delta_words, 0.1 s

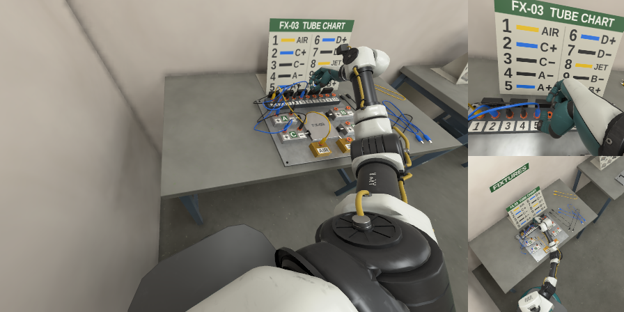R 366 390 636, -46 89 8, 14 -2 99, 11, tips 18 29 107, 17 66 108, 6 43 74, -10 41 66, -22 39 59. Base. Head -27 48. Camera 486, 6 84 55, 100 -7 0

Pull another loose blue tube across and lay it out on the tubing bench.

R right 10 up 31 tipnear 1 ccw 2 tipright 3 close 1t500500500i500500500m500500500r500500501l500500500 B500500500
